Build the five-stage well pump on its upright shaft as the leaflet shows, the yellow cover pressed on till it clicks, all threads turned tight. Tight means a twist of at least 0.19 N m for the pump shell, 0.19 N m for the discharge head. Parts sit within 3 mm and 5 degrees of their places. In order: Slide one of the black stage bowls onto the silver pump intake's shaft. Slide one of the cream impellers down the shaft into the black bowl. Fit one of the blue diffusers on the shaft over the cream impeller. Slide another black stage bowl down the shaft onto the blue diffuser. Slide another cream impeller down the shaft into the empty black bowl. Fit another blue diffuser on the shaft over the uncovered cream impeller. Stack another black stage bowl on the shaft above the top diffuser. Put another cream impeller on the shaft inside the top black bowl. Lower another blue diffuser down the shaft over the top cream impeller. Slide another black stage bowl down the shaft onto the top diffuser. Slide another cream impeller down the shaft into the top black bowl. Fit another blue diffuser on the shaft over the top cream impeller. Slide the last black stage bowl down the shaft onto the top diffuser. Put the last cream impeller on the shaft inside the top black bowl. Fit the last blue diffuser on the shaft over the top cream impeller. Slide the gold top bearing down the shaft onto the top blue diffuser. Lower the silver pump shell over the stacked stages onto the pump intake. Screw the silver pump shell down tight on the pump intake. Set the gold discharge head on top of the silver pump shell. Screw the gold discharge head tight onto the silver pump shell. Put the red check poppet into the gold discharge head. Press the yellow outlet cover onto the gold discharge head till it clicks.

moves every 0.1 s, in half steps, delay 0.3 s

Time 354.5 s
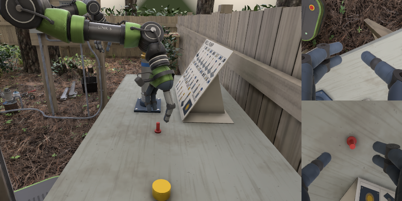C522 R506573406497600505446494584065t500458646i512540647m488540647e415497405 L433545557500600500557500582029t500524645i512477647m488477646e349497498

R500516500t500512500i500488500m500488500
R498516499t500513500i500488500m500487500
R499514502t500513500i500488500m500487500
R497514500t500503499i500498499m500498499
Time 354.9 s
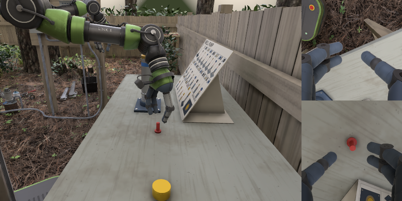C522 R506575406497600505446494584047t500468646i512532647m488531647e416497405 L433545557500600500557500582029t500524645i512477647m488477646e349497498

R497514500t500503499i500497499m500497499
R498512499i500498500
R498512499t500504500i500497500m500497500
R500510500
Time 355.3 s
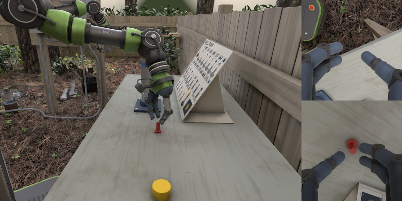C522 R506578406497600505446494584022t500481646i512520647m488519647e417497405 L433545557500600500557500582029t500524645i512477647m488477646e349497498

R500510500t500502500
R497508500t500501500i500497500m500498500
R497508500t500502500i500499500m500499500
R497506500i500499500
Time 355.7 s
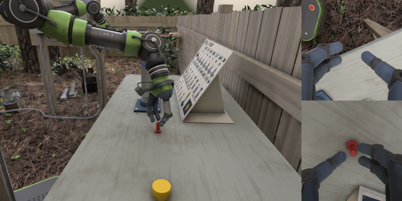C522 R507580406497600505446494584017t500483645i512518646m488517646e417497406 L433545557500600500557500582029t500524645i512477647m488477646e349497498

R498504499501500498500t500501500
R498502499t500501500i500498500m500499500
Ri500499500
Rt500501500
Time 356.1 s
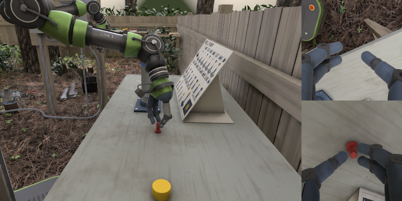C522 R506582406497600505446494584014t500485645i512516646m488516646e418497406 L433545557500600500557500582029t500524645i512477647m488477646e349497498

R497500500t500499500i500499500m500499500
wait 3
Rt500504500i500496500m500496500
hold
Rt500504500i500496500m500496500
Rt500504500i500496500m500496500
R498498499t500504500i500496500m500496500
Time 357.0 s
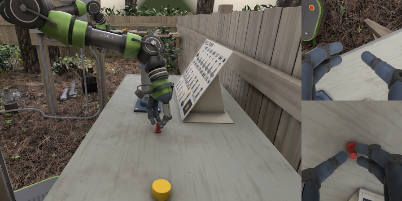C522 R506583406497600505446494584011t500486645i512514646m488514646e418497406 L433545557500600500557500582029t500524645i512477647m488477646e349497498

Rt500499500i500495500m500496500
Rt500499500i500495500m500495500
Rt500502500i500499500m500499500
Rt500505499i500499499m500499499
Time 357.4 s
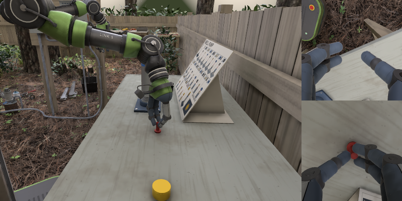C522 R506582406497600505446494584002t500490646i512509647m488510647e418497406 L433545557500600500557500582029t500524645i512477647m488477646e349497498

hold
hold
hold
R497482500
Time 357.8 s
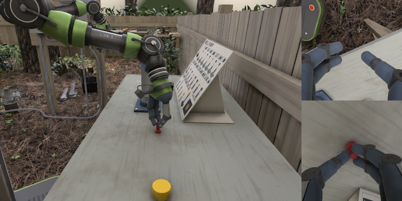C522 R506582406497600505446494584002t500490646i512508647m488509647e418497406 L433545557500600500557500582029t500524645i512477647m488477646e349497498

R497464503
R498438512500496500500
R495420525500492500500
R495400545500488500500
R492390561500484500500
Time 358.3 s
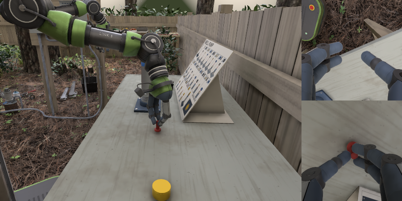C522 R506580406497600505446494584002t500490646i512509647m488509647e417497405 L433545557500600500557500582029t500524645i512477647m488477646e349497498

R495384570500480500500
R495382573502478501500
R496380572502478501500
R497378567503478500500
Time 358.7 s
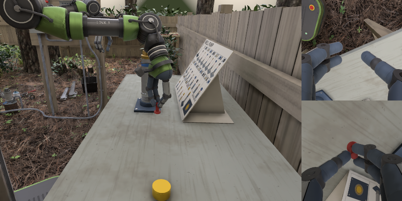C522 R506564413497600505441495581002t500490646i512509647m488509647e413497405 L433545557500600500557500582029t500524645i512477647m488477646e349497498

R497378567501478498500
R496378566500478500500
R493382572502478501500
R493388579502478501500
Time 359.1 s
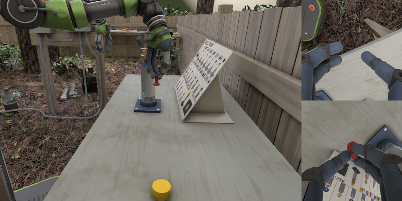C522 R505543425497600505431494572002t500490646i512509647m488509647e414497407 L433545557500600500557500582029t500524645i512477647m488477646e350497498

R489402594502476501500
R486418607502474501500
R481446616502472501500
R479474615503474500500
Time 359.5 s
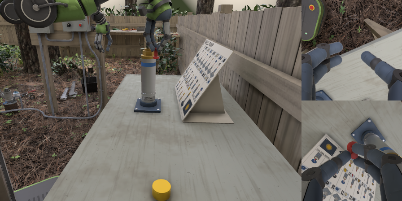C522 R505523438497600505422494562002t500490646i512509647m488509647e420496411 L433545557500600500557500582029t500524645i512477647m488477646e349497498

R480504597503480500500
R485520570503486500500
R490522538
R496512515500496500500
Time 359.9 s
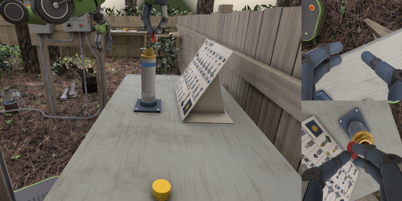C522 R503512455496600504414494550002t500490646i512509647m488509647e426494418 L433545557500600500557500582029t500524645i512477647m488477646e349497498

hold
hold
hold
R493504487
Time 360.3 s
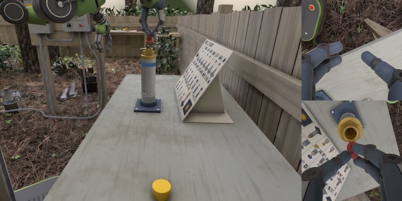C522 R500515467495600505410494543002t500490646i512509647m488509647e426493421 L433545558500600500557500582029t500524645i512477647m488477646e349497498

R488510477
R484514472
R487514474499500502500
R493516484
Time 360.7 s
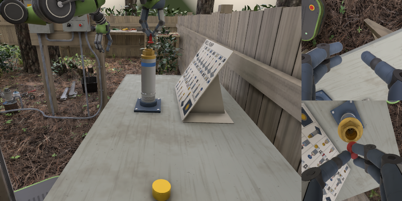C522 R500516466495600504410494543002t500490646i512509647m488509647e426494421 L433545557500600500557500582029t500524645i512477647m488477646e349497498

R496516492
R498516499
R498514499
hold
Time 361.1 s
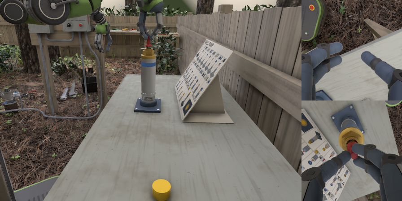C522 R498518462495600504410494543002t500490646i512509647m488509647e423495418 L433545557500600500557500582029t500524645i512477647m488477646e349497498

hold
hold
R498516499
R498530499
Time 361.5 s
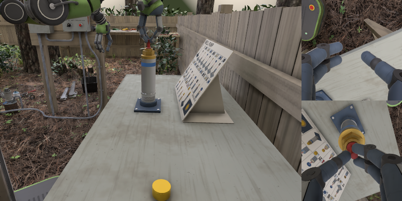C522 R498521462495600504410493543002t500490646i512509647m488509647e422495417 L433545557500600500557500582029t500524645i512477647m488477646e349497498

R498534499
R498524499
R498512499
hold
hold
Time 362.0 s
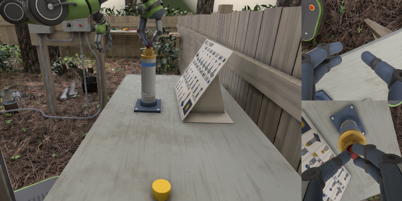C522 R498525462494600504410493543002t500490646i512509647m488509647e421495416 L433545557500600500557500582029t500524645i512477647m488477646e349497498

R497504500500500500500
hold
Rt500501499i500498499m500498499
R494504501t500495500i500504500m500504500
R492502501t500484501i500516500m500515500
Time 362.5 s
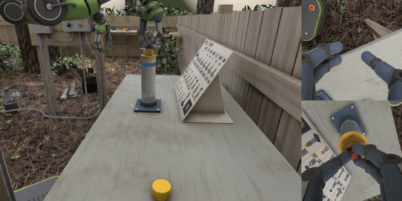C522 R498526462495600504410494543001t500491645i512509647m488509647e421495416 L433545557500600500557500582029t500524645i512477647m488477646e349497498

R490502502t500476501i500522500m500522500
R490500502t500476501i500520500m500519500
R493500502t500483500
R494494501t500494500
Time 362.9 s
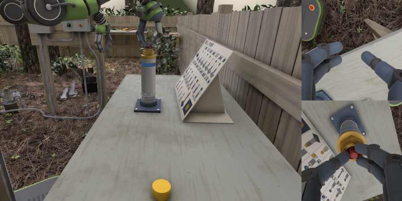C522 R498526463495600504410494543015t500486644i512517647m488517647e421495416 L433545557500600500557500582029t500524645i512477647m488477646e349497498

R496490499t500499500
R498486499t500501500
R503480497
R504476495t500501500
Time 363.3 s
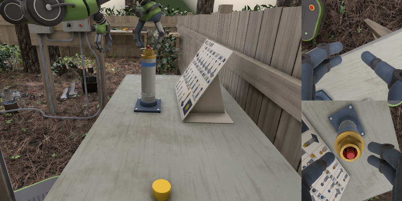C522 R497526463495600504410494543051t500464646i512533647m488532647e420496416 L433545557500600500557500582029t500524645i512477647m488477646e349497498

R503480497
hold
hold
hold
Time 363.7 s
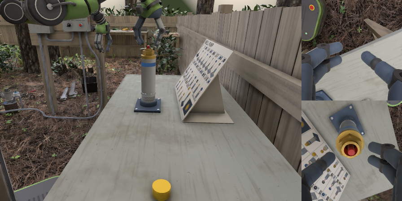C522 R497523463495600504410494543051t500465646i512533647m488533647e421495416 L433545557500600500557500582029t500524645i512477647m488477646e349497498

R499480489t500496500i500504500m500504500
R500468472500502500500t500493500i500506500m500507500
R502478437498506499500t500494500
R503506404498510499500
R502530383498512499500
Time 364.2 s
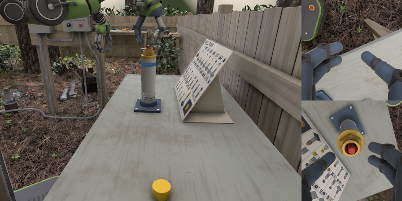C522 R497521462495600504410494543052t500465646i512534647m488533647e422495417 L433545557500600500557500582029t500524645i512477647m488477646e349497498

R503542376498512499500
R504548374498512499500
R504554377498512499500
R504556377500512497500
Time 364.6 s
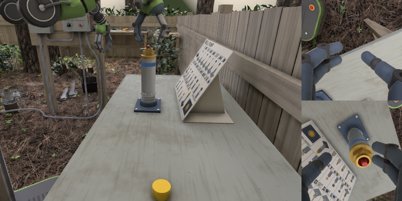C522 R498521449495600504412494547063t500459646i512539647m488539647e418496411 L433545557500600499557500582029t500524645i512477647m488477646e349497498

R504558380497512497500
R504558380497512497500
R504560380497510497500
R504560380500510497500
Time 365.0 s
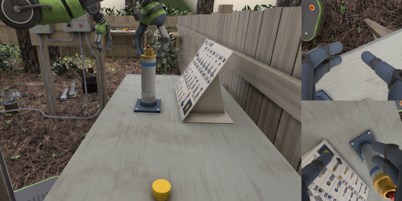C522 R499530427496600504416495553063t500459646i512539647m488539647e409497405 L433545557500600500557500582029t500524645i512477647m488477646e349497498

R506560381497512497500
R506560381497512497500
R506560381497512497500
R507558380497512497500
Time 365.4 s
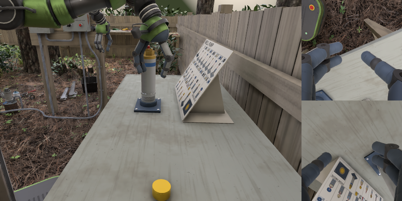C522 R501540406497600503419496559063t500459646i512539647m488539647e403497403 L433545557500600500557500582029t500524645i512477647m488477646e350497498

R507556380497512497500
R507554380497512497500
R506554379497512497500
R506554379497512497500
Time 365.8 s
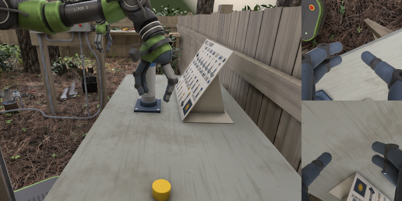C522 R502551385498600503424497565063t500459646i512539647m488539647e404497404 L433545557500600500557500582029t500524645i512477647m488477646e350497498

R507556380497512497500
R506560381498512499500
R505562389498512499500
R505562409
